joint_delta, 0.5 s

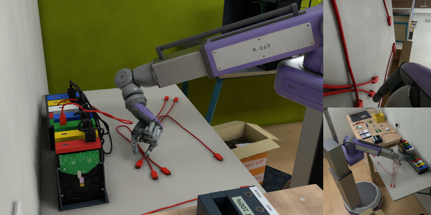R joints 47 68 132 45 -106 164, 495 -246 38, 65 44 -62, -59 80 -5, 5, tips 15 31 122, 15 64 122, 6 36 87, -9 32 78, -18 33 70. Torso joints 705. Base. Camera 971 517 604, -52 -74 -43, -82 57 2

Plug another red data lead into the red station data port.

R481493513479509508499t500500500i500500500m500500500r499500499l500500501
